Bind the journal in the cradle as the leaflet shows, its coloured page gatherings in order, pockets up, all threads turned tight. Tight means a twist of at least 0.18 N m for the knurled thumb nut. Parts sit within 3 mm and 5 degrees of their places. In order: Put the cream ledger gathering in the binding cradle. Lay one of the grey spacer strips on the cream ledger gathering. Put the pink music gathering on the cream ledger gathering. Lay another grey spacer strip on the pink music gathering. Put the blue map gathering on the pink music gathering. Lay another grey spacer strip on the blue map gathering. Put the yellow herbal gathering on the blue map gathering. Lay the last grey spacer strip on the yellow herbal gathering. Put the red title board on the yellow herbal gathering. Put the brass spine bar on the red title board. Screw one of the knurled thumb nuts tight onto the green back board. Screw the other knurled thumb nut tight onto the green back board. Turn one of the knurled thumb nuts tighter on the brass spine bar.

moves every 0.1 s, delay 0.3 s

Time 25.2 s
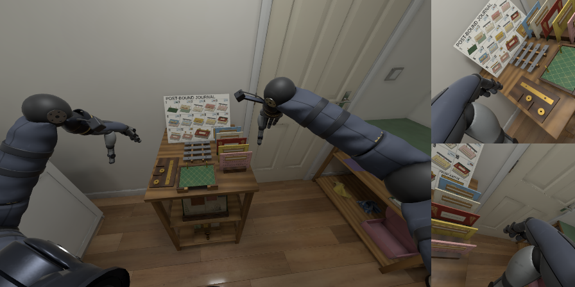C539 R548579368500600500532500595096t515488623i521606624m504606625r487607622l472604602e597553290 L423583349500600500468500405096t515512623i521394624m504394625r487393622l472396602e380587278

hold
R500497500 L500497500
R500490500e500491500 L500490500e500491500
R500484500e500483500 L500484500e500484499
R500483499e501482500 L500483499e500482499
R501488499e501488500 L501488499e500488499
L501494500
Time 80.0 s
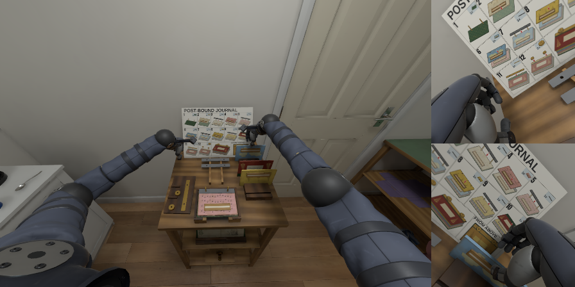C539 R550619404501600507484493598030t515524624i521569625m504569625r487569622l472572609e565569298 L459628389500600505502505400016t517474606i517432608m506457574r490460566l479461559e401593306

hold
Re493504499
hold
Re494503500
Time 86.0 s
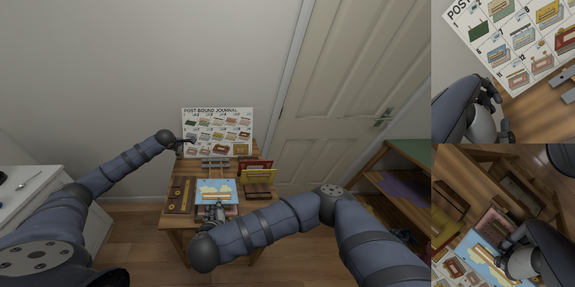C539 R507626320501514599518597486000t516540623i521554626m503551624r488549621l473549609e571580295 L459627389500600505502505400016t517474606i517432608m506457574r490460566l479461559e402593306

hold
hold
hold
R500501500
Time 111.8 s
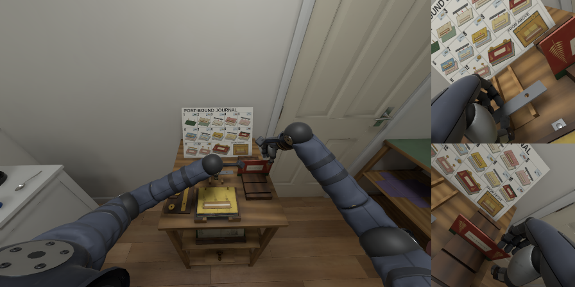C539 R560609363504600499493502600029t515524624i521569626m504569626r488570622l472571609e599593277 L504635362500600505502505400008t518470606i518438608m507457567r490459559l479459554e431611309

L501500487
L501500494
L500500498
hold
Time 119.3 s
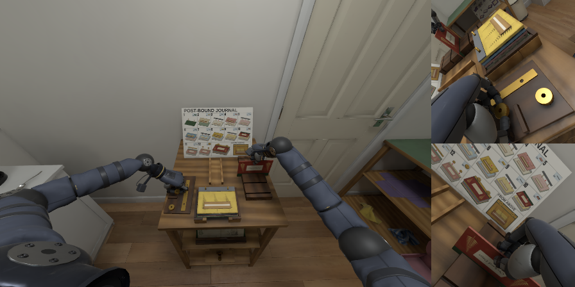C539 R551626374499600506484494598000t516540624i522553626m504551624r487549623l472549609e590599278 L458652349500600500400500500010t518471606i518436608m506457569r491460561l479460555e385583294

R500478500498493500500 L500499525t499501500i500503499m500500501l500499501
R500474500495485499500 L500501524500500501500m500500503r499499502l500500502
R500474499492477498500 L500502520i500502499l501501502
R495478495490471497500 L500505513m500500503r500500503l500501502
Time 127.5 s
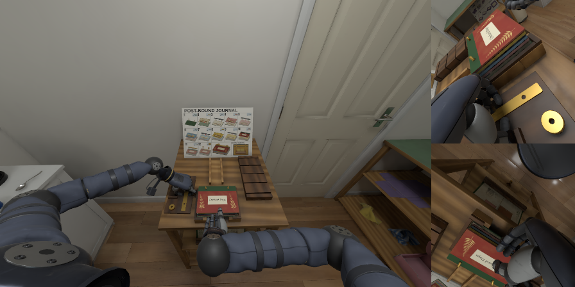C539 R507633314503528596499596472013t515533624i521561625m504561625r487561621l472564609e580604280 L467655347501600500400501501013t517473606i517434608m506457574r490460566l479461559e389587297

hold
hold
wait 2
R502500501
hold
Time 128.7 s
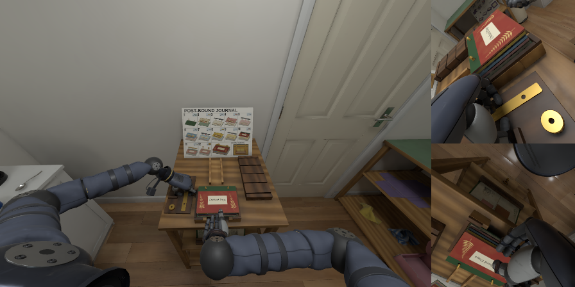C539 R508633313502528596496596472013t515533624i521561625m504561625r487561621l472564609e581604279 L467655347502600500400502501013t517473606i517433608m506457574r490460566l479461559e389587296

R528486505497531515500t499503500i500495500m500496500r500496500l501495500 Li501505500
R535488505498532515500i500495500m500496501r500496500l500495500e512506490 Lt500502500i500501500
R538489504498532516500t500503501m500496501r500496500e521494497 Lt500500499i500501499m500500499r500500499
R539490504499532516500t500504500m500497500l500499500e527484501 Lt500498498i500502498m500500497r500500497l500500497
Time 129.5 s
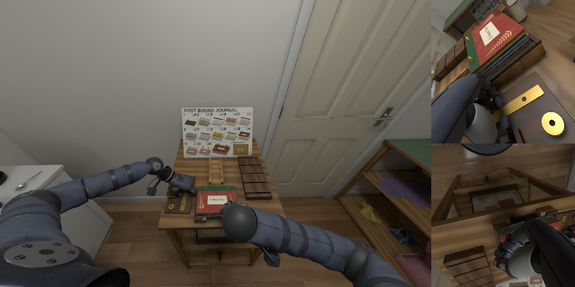C539 R531623315555547570443582490000t515540625i521552626m504551626r488551621l472553609e589605274 L467655347501600500400501501006t518469606i518440607m506457573r490460565l479461559e389587297

R525495508504531518500t501504499i499497499m500499500e525485491 L500476500m500500497r500500497l500500498
R525495508505531518500i499497499e520497485 L501468499499499500500m500500497l500500498
R525495507505531518500 L503465500500497500500
R524496507505530518500 L506467499500493500500t500497498m500499497r500499498l500499499
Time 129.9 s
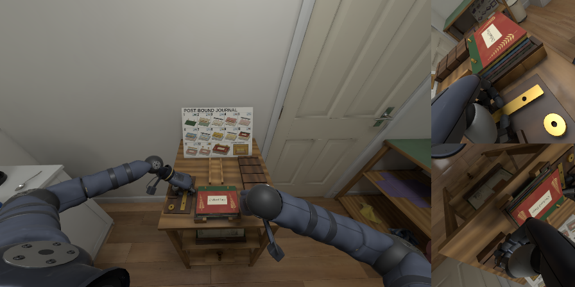C539 R546621317568561540428565525000t515542624i521551626m504550625r488551621l472553609e602596273 L468653347500600500400500501006t518469607i518440608m506457569r490460561l479460555e389586296

R520498506509526519500 L512475500500484500500
R515500505513522521500 L519485500500475500500
R509501503518517523500 L523492500500469501500r499499499
R505503502523514523500e511525446 L526495500499466501500
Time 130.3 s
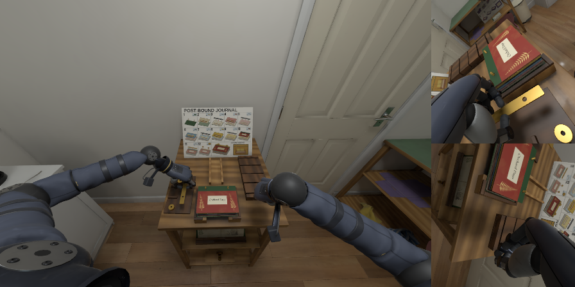C539 R556619319561578514433541562000t515541624i521551626m504550625r488551621l472553609e610597265 L469638346500600500400500496005t518468607i518440608m506456566r490459559l479460553e386580297

R504504502524512523500e507526440 L527497500500465500500
R503505502524512524500 L527497501500464500500
R502506501525512524500 L526497501500464500500
R502506501525512523500t500503499i500497499 L526497502501464500500
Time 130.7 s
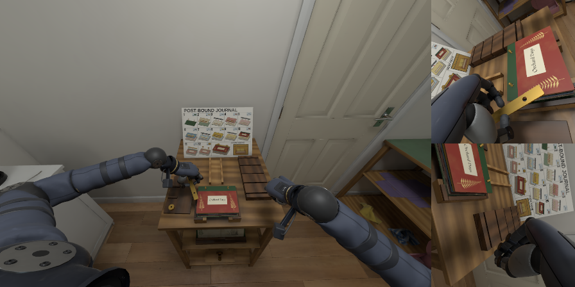C539 R560620322536591522447500585000t515541624i521551626m504550625r488551621l472553609e616605247 L478634347499600499411499454006t518468607i518440608m507456564r490458557l478459553e388582298

R502506501524512523500 L527498502501465500500
R501507501522511521500 L528499501500467500500
R500507501517508515500 L527500501500470501500
R500505501511506510500t501503499 L526502501500474501500
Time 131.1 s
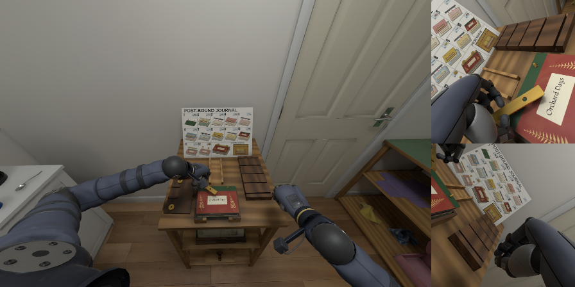C539 R560622323510585551472453584000t515541624i521551626m504550625r488550621l472553609e614615220 L490633347500600499448499415006t518468607i518440608m507456564r490458557l478459553e400596303

R500503501506503505500 L520502501500481501500
Rt501504499 L513502500500488501500
L506501500
hold
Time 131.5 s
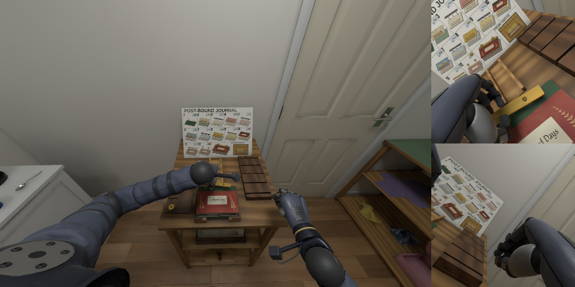C539 R560624325498571571497429571000t514541624i521551626m504550625r488550621l472553609e598625203 L502633348500600500491500400006t518468607i518440608m507456564r490458557l478459553e423608309

L499500500500500500500
Rt501503499
hold
hold
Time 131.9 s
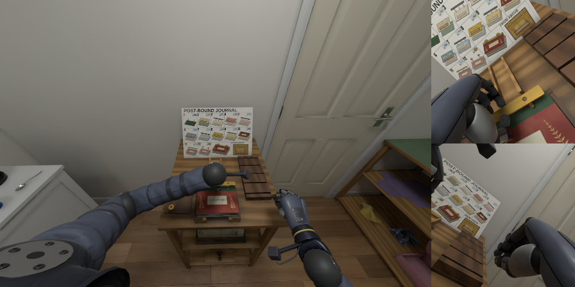C539 R560624325498569572498428569000t515541624i521551626m504550625r488550621l472553609e595626202 L506633348500600500502500400006t518468607i518440608m507456564r490458557l478459553e430610310

R499500499
Rt501504499
hold
hold
Rt501503499
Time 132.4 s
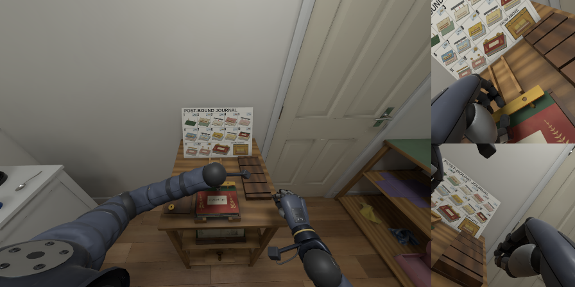C539 R560624325498569572498428569000t515541624i521551626m504550625r488550621l472553609e595626202 L506633348500600500502500400006t518468607i518440608m507456564r490458557l478459553e430610310

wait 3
L500500499
L501502498501499500500
L501504497501498499500
Rt501504499 L500506496502498499500
L500506497
L500506498
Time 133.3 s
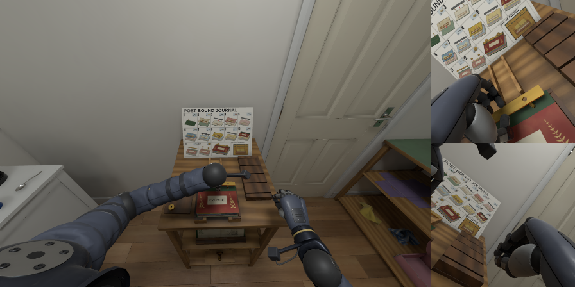C539 R560624325498569572498428569000t515541624i521551626m504550625r488550621l472553609e595626202 L506634347500600500502500400006t518468607i518440608m507456564r490458557l478459553e430611310

Rt500503499 L500505500
L500505500
L500505500
L500505500
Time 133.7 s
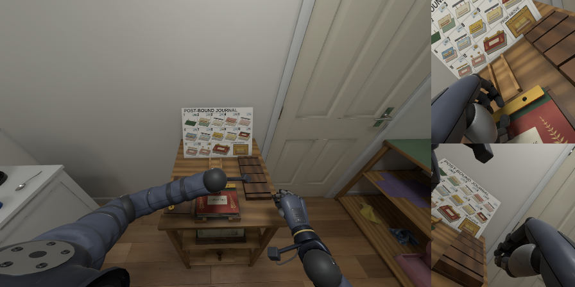C539 R560624325498569572498428569000t515541624i521551626m504550625r488550621l472553609e595626202 L506636346501600502504502400006t518468607i518440608m507456564r490458557l478459553e430612308

Rt501503499 L499505500
L499504499
Rt501504499
Lt501497498
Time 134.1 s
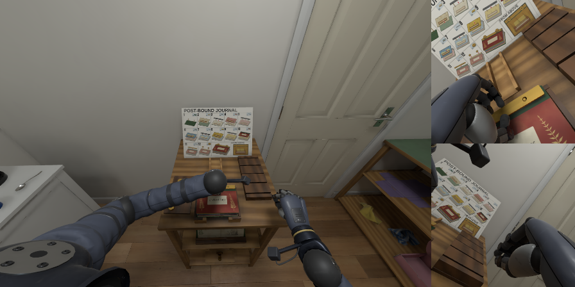C539 R560624325498569572498428569000t514541624i521551626m504550625r488550621l472553609e595626202 L506639346500600502504502400006t518468607i518440608m507456564r490458557l478459553e430613307

hold
Rt501503499
hold
hold
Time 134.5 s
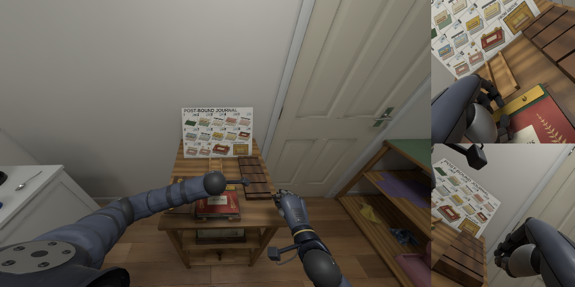C539 R560624325498569572498428569000t515541624i521551626m504550625r488550621l472553609e595626202 L506640346500600502504502400006t518468607i518440608m507456564r490458557l478459553e429613307

hold
Rt501504499
L500500500t500499499i500502499
Lt499500500i500501500
Rt501503499 Lt500502500i500498500
Lt500503500i500497500
Lt500507501i499492500m500501502r500500502l500500502
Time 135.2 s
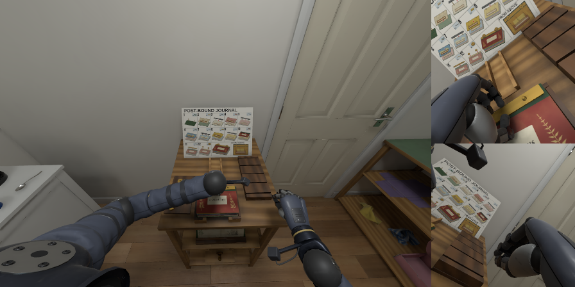C539 R560624325498569572498428569000t515541624i521551626m504550625r488550621l472553609e595626202 L506640346500600502504502400006t518468607i518440608m507456564r490458557l478459553e429613307

Lt500505500m500501505
Li499495499m500501507r500501506l501502503
Lt499500499m500500506l501502503
Lm500500505r500501505l500500503
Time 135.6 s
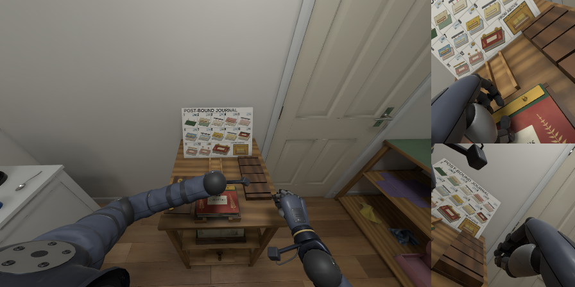C539 R560624325498569572498428569000t515541624i521551626m504550625r488550621l472553609e595626202 L506640346500600502504502400011t518472607i518436608m507456565r490458558l478459553e429613307

Ll500500503
L500497500i500501500r500500502
L500493500
L499487500l501500501
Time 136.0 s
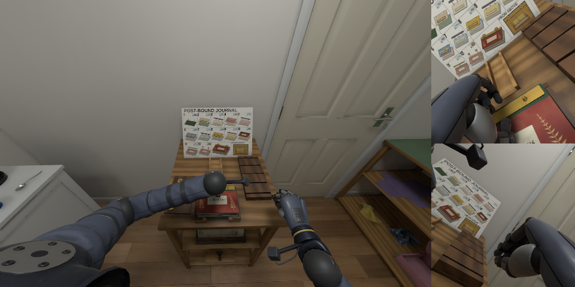C539 R560624325498569572498428569000t515541624i521551626m504550625r488550621l472553609e595626202 L506640346500600502504502400016t517474606i517431608m507457572r490459564l478461557e429613307

L496481501e498492508
L490477503
L483475505
L481480504
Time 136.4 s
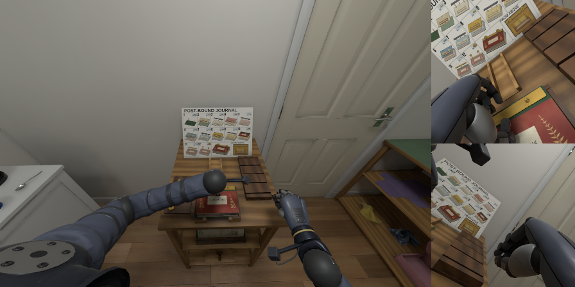C539 R560624325498569572498428569000t515541624i521551626m504550625r488550621l472553609e595626202 L505637346501600502504502400015t517474606i517432608m506457574r490459566l478461559e430612308

L484487504
L490493503
L497497501500500500500
hold
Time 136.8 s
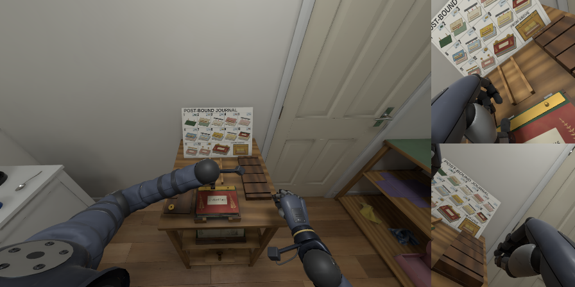C539 R560624325498569572498428569000t515541624i521551626m504550625r488550621l472553609e595626202 L499627348501600502504502400015t517474606i517432608m506457574r490459566l479461559e425608310

hold
hold
hold
hold
